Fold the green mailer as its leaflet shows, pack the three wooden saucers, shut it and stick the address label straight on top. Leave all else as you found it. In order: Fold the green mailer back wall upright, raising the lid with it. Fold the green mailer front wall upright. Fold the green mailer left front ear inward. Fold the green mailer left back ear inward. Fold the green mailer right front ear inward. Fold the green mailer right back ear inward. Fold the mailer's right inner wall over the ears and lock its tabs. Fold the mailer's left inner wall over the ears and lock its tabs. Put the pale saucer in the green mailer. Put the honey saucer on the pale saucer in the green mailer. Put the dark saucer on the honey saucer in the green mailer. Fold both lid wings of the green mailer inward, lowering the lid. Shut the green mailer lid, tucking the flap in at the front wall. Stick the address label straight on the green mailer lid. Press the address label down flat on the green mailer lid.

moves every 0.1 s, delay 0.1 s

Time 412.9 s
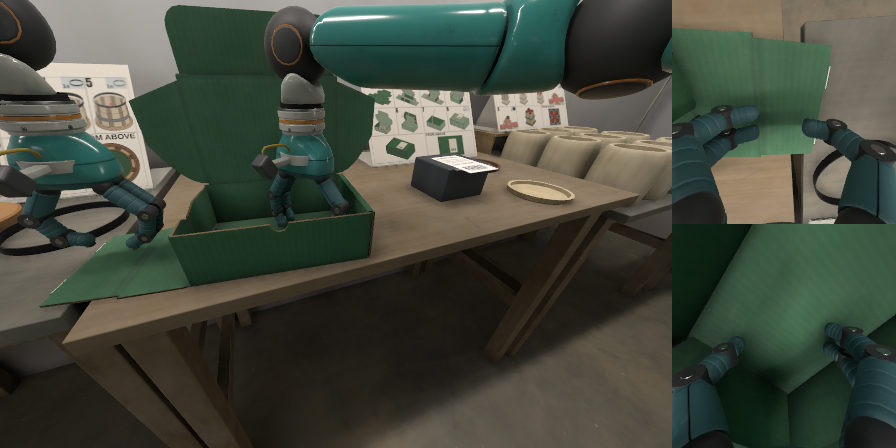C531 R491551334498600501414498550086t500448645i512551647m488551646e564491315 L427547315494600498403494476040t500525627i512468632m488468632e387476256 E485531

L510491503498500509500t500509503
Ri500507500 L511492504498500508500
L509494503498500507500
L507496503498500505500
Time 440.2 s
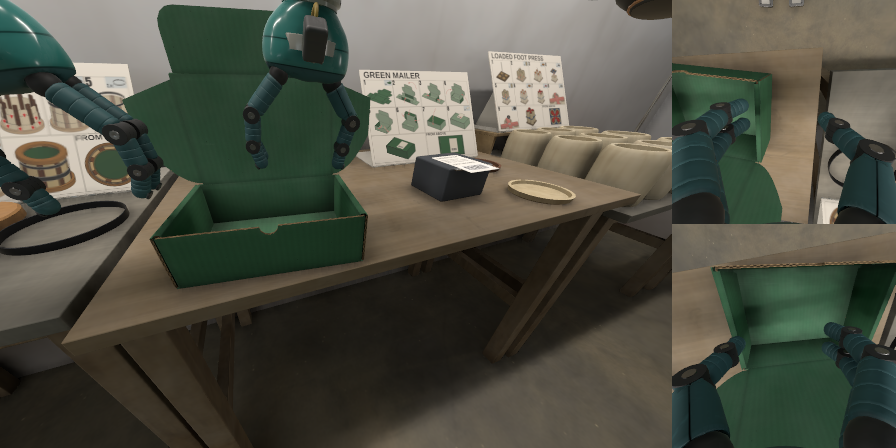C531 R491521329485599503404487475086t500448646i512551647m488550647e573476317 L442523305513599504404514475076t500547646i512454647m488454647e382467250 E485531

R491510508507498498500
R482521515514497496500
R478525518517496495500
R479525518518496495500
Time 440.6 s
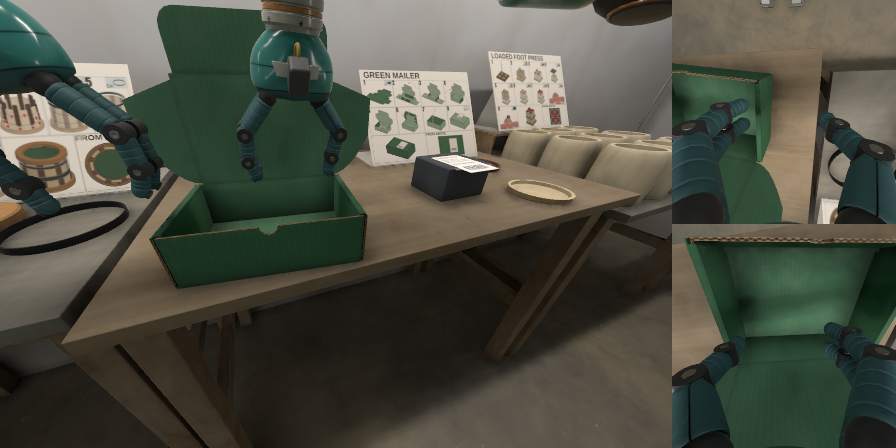C531 R487525332488598513405492471086t500448646i512551647m488550647e568477318 L442523305513599504404514475076t500547646i512454647m488454647e382467250 E485531

R484526515514497497500
R488529513510498498500
R493531511
R496530509
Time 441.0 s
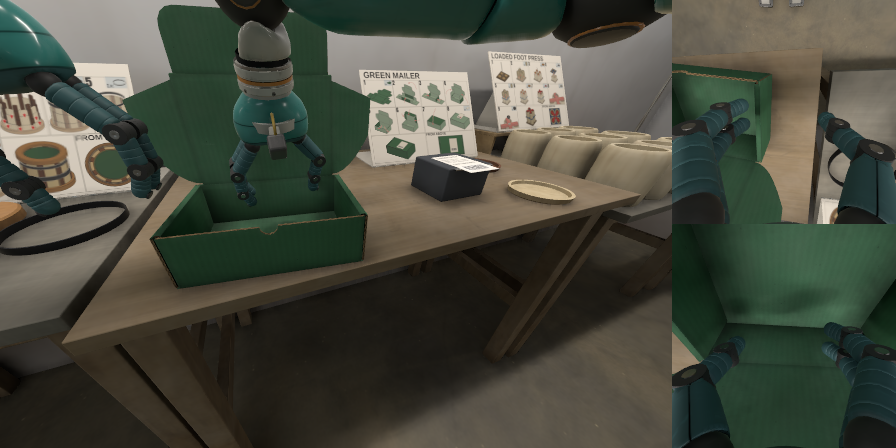C531 R480538340492594533406504466086t500448646i512551647m488550647e560481317 L442523305513599504404514475076t500547646i512454647m488454647e382467250 E485531

R497522510500498500500
R496512512500496500500
R494503513501495501500
R493501513500495501500
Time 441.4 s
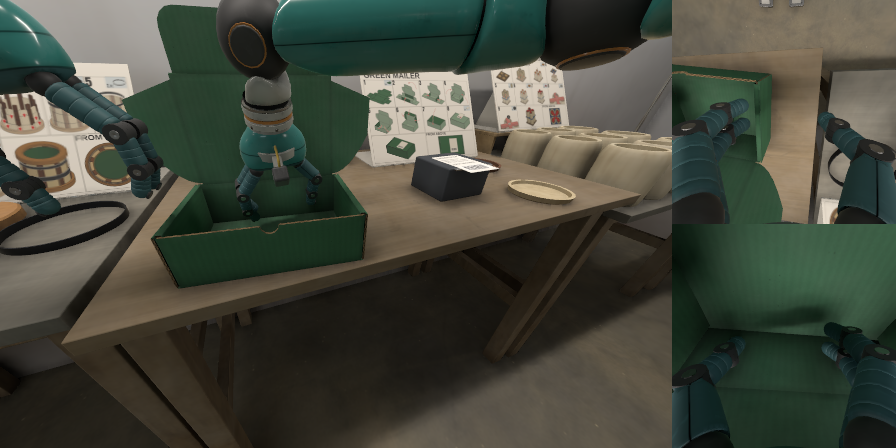C531 R478546344491594533407504463086t500448646i512551647m488550647e557485316 L442523305513599504404514475076t500547646i512454647m488454647e382467250 E485531

R493500514500495500500
R494497512500495500500
R498488500
R503477488
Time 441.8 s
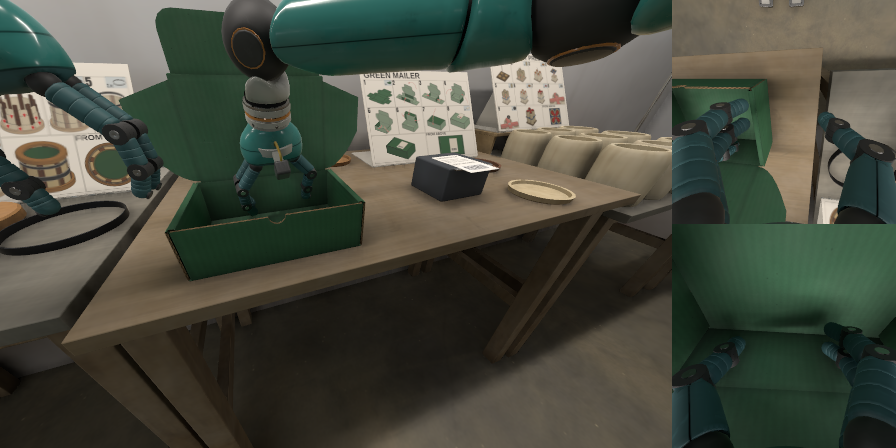C531 R475545349489594532410504456086t500448646i512551647m488550647e555485316 L442523305513599504404514475076t500547646i512454647m488454647e382467250 E485531

R506467482
R507459482e510477505
R507455482500499500500
R506458483
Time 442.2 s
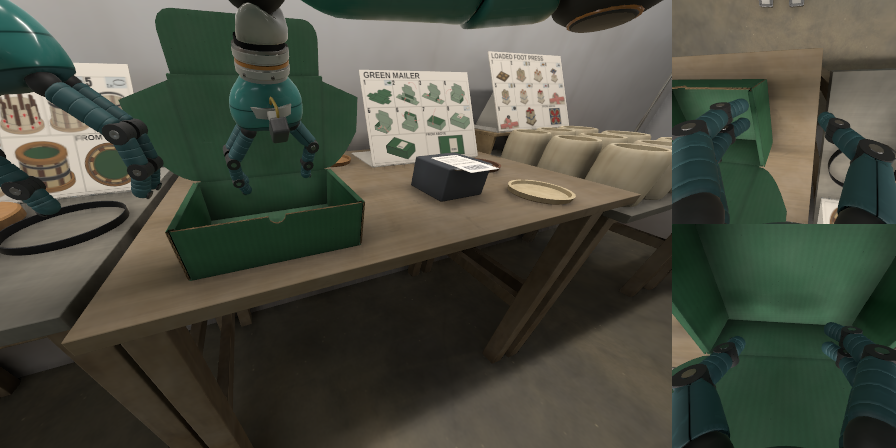C531 R477533343488594532410504456086t500448646i512551647m488550647e559478318 L442523305513599504404514475076t500547646i512454647m488454647e382467250 E485531

R504475489
R501491497
hold
hold
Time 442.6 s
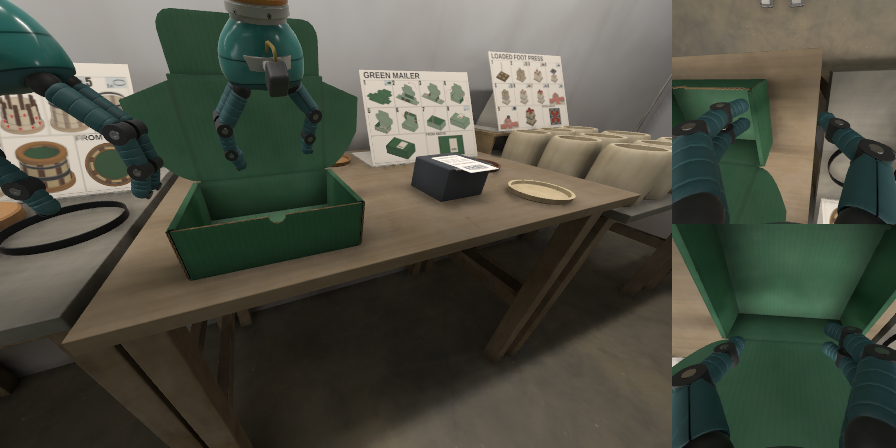C531 R479521338488594532411504455086t500448646i512551647m488550647e561472318 L442523305513599504404514475076t500547646i512454647m488454647e382467250 E485531

hold
Rt500492500i500508500m500508500
Rt500473496i500526496m500526497
Rt500462488i500542487m500542488
Rt500461483i500542483m500542483
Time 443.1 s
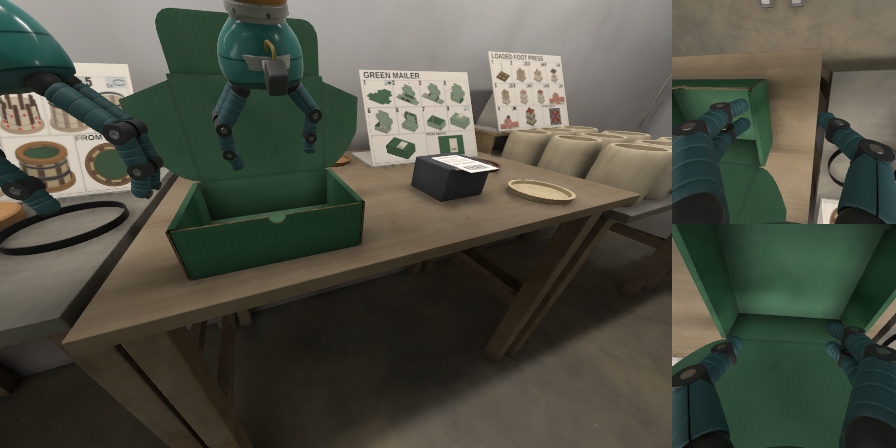C531 R479521338488594532411504455093t500444646i512554647m488554647e561472318 L442523305513599504404514475076t500547646i512454647m488454647e382467250 E485531

Rt500473484i500529485m500529484
Rt500485489i500515490m500515490
Rt500492493
Rt500494494
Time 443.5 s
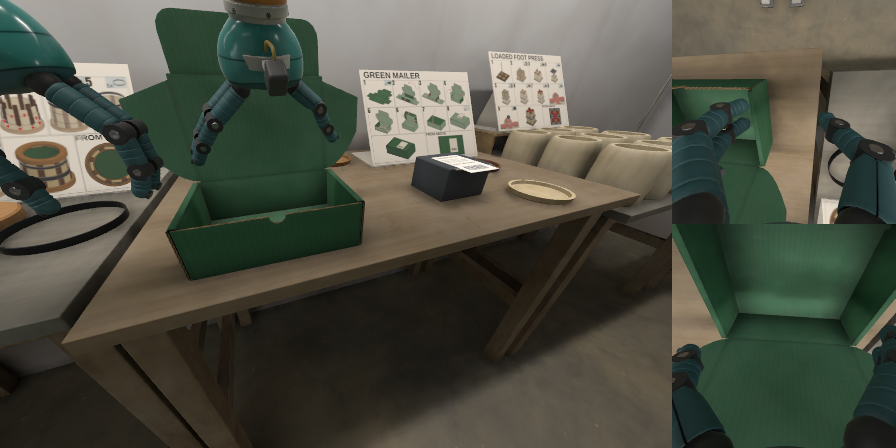C531 R479521338488594532411504455126t500404631i512600631m488600630e561472318 L442523305513599504404514475076t500547646i512454647m488454647e382467250 E485531

hold
R504500501t500500499 L499499498
R522502506499500501500t500503502i500498502m500498502 L496497489501499503500
R542503512498500501500i500497502m500497502 L492495479503499506500
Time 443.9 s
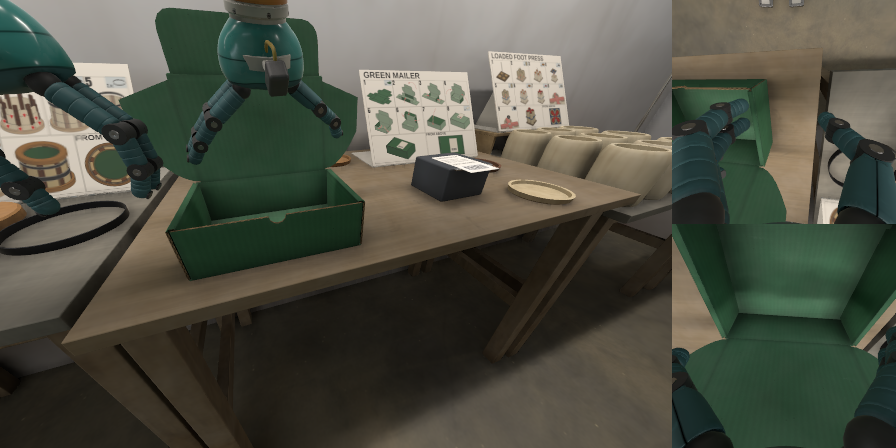C531 R479521338488594532411504455126t500398625i512602629m488602629e561472318 L442523305513599504404514475076t500547646i512454647m488454647e382467250 E485531

R553504514497501501500t500503503i500497503m500497503 L491494473505499508500
R555503513497501501500i500497502 L490493471505499509500
R555503512t500503503m500499501 L490494473504499508500
R554503511498500500500t500508506i500494504m500494504 L491495477503499506500
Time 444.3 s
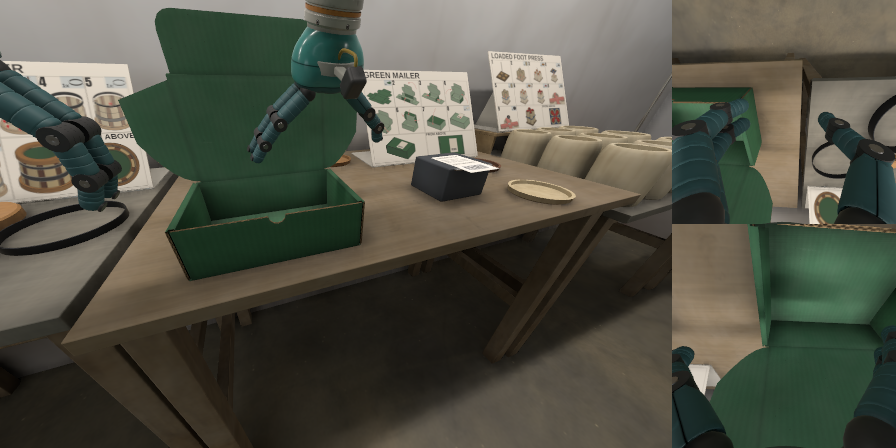C531 R500523344487595529410501456126t500401628i512600631m488600631e581473316 L438521295502599510404505474076t500547646i512454647m488454647e378463243 E485531

R554503511497501500500t500502502i500497501m500497501e546491483 L494498486
R554503511t500501501i500497501 L498500495500500502500
R555502511498501500500t500499500m500498500
R555502511497501499500t500503502i500499501m500499500 L500500501500500500500
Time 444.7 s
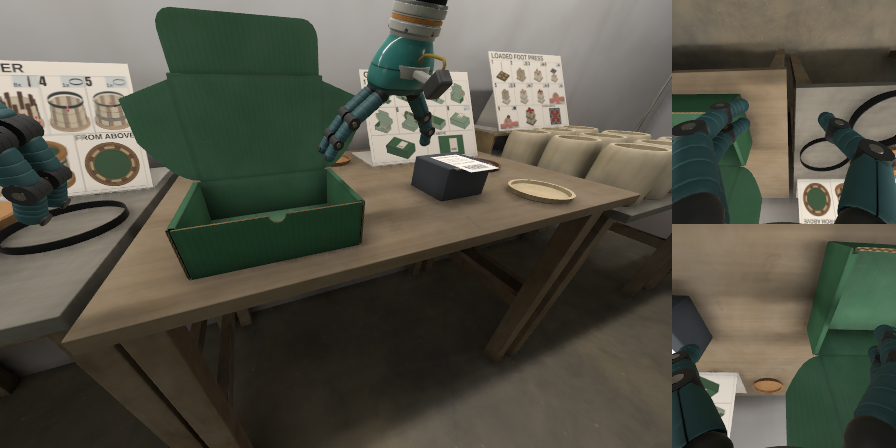C531 R523524349486595526410499457126t500405632i512595634m488596633e602470309 L436519288497599513404500473076t500547646i512454647m488454647e376460239 E485531

R555502510497501499500t500501501i500498501m500498501
R553502510498501500500t500503502i500496502m500498501
R554502510498501500500t500507505i500492505m500494504
R554502510498501499500t500500501i500499500m500499500
